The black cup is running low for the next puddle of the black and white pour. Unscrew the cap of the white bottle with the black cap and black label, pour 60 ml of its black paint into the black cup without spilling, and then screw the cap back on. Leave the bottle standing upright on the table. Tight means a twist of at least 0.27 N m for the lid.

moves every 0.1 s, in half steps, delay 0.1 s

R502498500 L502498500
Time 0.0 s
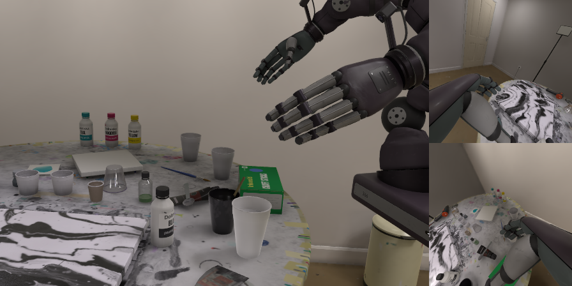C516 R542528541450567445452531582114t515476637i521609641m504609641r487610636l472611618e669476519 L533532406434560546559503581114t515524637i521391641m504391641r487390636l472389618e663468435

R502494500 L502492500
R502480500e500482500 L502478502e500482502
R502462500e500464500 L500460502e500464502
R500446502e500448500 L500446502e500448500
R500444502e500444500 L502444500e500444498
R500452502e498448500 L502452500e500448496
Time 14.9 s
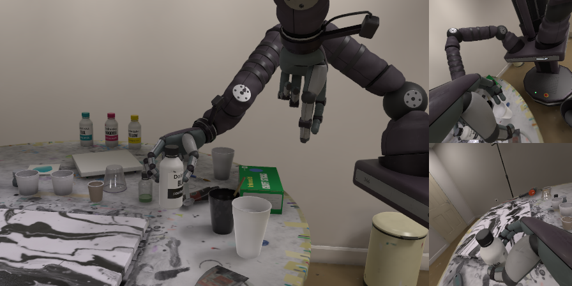C516 R482577459495555417400500506043t515512640i523570640m506571640r490536558l477535552e567494553 L540540415501600500466500406050t515491640i524426641m506425640r491468570l478468563e618485399

R598472428500464500500
R605488425498460500500
R607494423498458500500
R607496423498458500500
R607496423500456500500 L502504504500504502500
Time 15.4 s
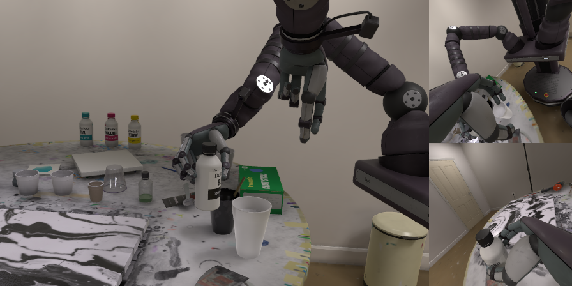C516 R501574446514555417401500483043t515512640i523570640m506571640r490536558l477535552e568494555 L540540415501600500466500406050t515491640i524426641m506425640r491468570l478468563e618485399

R607496423500456500500 L499514510500514502500
R607498423500456500500 L499524516500522500500
R607498423500458500500 L496530520500526500500
R603496424498460500500 L496532520500526500500
R594496430498462500500 L496530518500526500500
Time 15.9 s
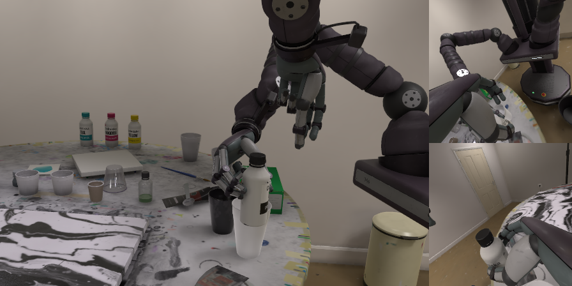C516 R523574431538555426411500455043t515512640i523570640m506571640r490536558l477535552e564499555 L539544417500600500456500410050t515491640i524426641m506425640r491468570l478468563e615487399

R579496442500468500500 L499524516500522500500
R558496457500478500500 L499516514500516500500
R536496473500486500500 L501508508500510500500
L502504504
R508498497
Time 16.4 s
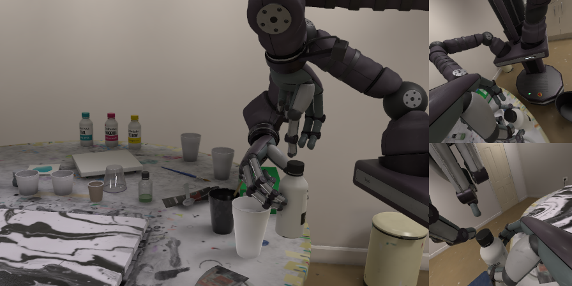C516 R537573421551555434420500439043t515512640i523570640m506571640r490536558l477535552e561503551 L538548419500600500445500416050t515491640i524426641m506425640r491468570l478468563e612489400

hold
hold
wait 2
L504506502t500496500i500501500m500501500r500500499
R500498500 L504512502t500491499i500504499m500503499r500500498l499500498
L504524502t500496500i500501500m500501500r500500499l499500500
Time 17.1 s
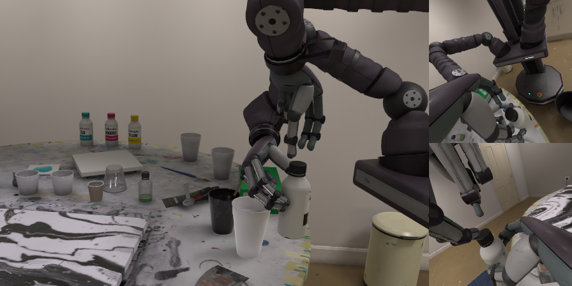C516 R538574421551555434421500439043t515512640i523570640m506571640r490536558l477535552e560504551 L538549420500600500445500417048t515489640i524427641m506426640r491468570l478468563e611490400

L502532502t500494499i499503499m500503499r500500498l500500498
L502538502t500504500i500499501m500500501r500500501l500500501
R502498500 L502536502t500502500m500499500
L502530502t500498500i500502500m500501500r500500501l500500501
L502520500t500501500i500501500m501500500r500500501
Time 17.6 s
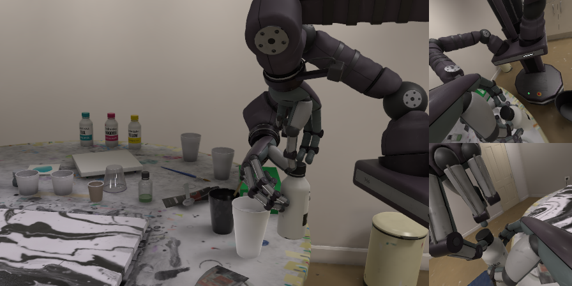C516 R537574420551555434421500439043t515512640i523570640m506571640r490536558l477535552e560504550 L538556420500600500445500417044t515487639i524428641m506427640r491468570l478468562e611491399

L504512500t500495500i500503500m500503500r500500499l500500499
Lt500502500i500501500r500500501l500500501
Ll500500501
Lt500496500i500505500m500504500r500500501l500500501
Lt500496500m500504500
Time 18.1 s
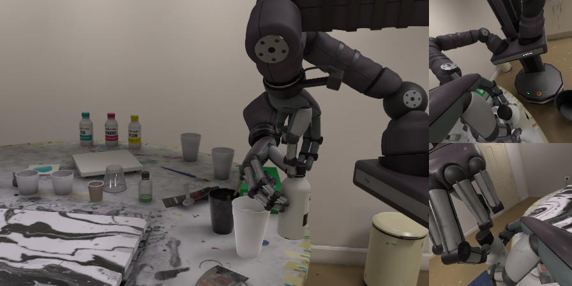C516 R537574420551555434421500439043t515512640i523570640m506571640r490536558l477535552e560504550 L538558420500600500445500417039t515485639i524432641m506431640r491468570l478468563e611491398

Li500505500m500504500
Lt500496500i500505500m500504500
Li500505500m500504500
Lt500496500i500505500m500504500
Lt500501500i500505500m500504500
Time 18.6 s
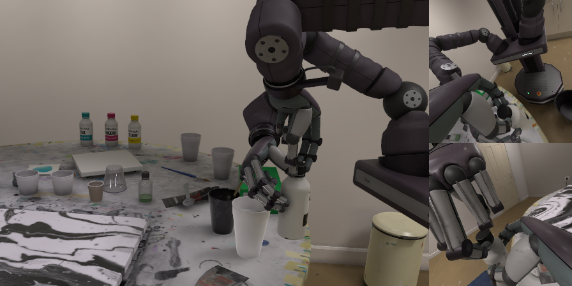C516 R537574420551555434421500439043t514512640i523570640m506571640r490536558l477535552e560504550 L538558420500600500445500417026t515479640i524439641m506437640r491468570l478468563e611491398

Li500501500m500504501
Lm500504501
Lt500498500i500502499m501500500
Lt501483497i499510497m500506497r500500498l500500498
Lt502470491i497516494m499513493r500500496l500500497
Lt503467489i497517493m499515492
Lt503472491i497515494m499514493r500500496l500500497
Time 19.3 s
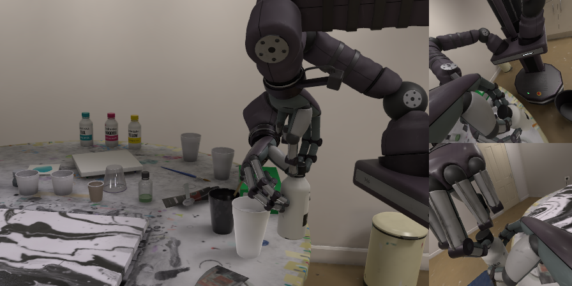C516 R537574420551555434421500439043t514512640i523570640m506571640r490536558l477535552e560504550 L538558420500600500445500417022t515478639i524442641m506441640r491468569l478468561e611491398

Lt503471491i497517493m500515493r500499496l500499497
Ll500499497
Lr500499497l500499497
Lr500499497l500499497
hold
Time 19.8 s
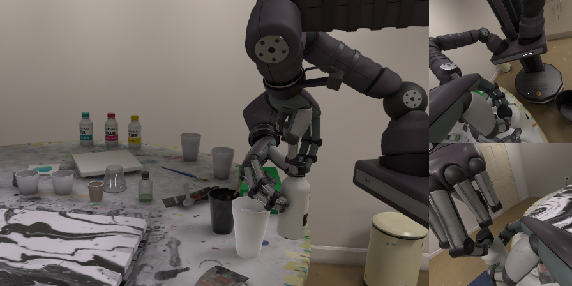C516 R537574420551555434421500439043t514512640i523570640m506571640r490536558l477535552e560504550 L538558420500600500445500417021t515477639i525442641m506441640r491467563l478467557e611491398

L502498502500498500500r500499497l500499497
L502498502500492500500
L502498502500480500500m499514494r500499498l500499498
L502498500500464500500
L502498500500446502500r499498499l499499499
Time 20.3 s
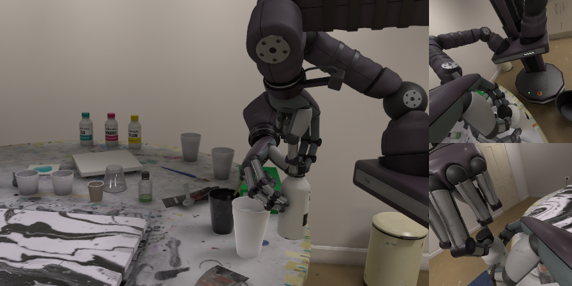C516 R537574420551555434421500439043t514512640i523570640m506571640r490536558l477535552e560504550 L538558420501600500450500413020t514477639i525443641m506441640r491465559l478466553e613490398

R502498502500502500500 L502496500500428502500t506467488i496519492m500517492l499499499
R504498502500506500500 L502496500500408502500t508463486i495520491m500520490
R504498502500512500500 L502496500500388500500t511460484i495521491m499523489
R506498502500516500500 L502496500500374500500m498524488
R508498503500520502500 L500496500500366502500t515460484
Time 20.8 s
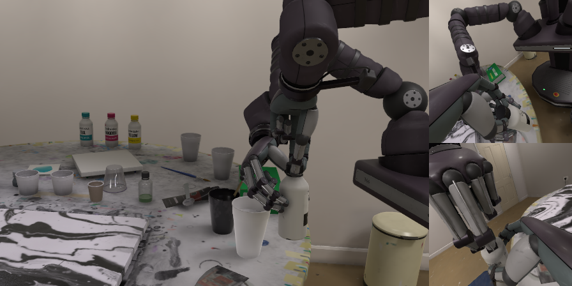C516 R537574420550555432419501441043t514513639i523570641m506572641r490536558l477535552e561502549 L539558420501600499504499400018t507475639i524446640m507438641r490463558l477465552e626480398

R508498505500522502500 L500496498500366502500t516461484i495518491m499525487
R508496505500524502500 L502496498500370502500
R506496504500522502500 L502496500502380502500i495521490m500521489
R504496502500518500500 L502496500500396504500
R502496502500516500500 L502496500500414504500t500460484i496523489m500518491
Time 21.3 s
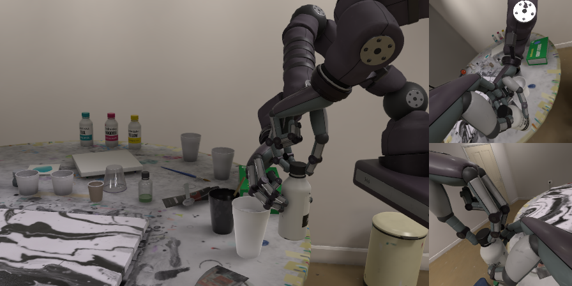C516 R538574420540555427412500452043t514512639i523570641m506571641r490536558l477535552e566494545 L538558420502600500575499434019t521476639i524443641m505443640r490463558l477465552e640470405

R502496504500514500500 L502496502500424502500
R502496504500512500500 L502496502500430502500
R502498502500512500500 L502498504498434502500
R502498502500512500500 L502498504498436502500
R502498502500512502500e516480479 L501498506498436502500t500460484
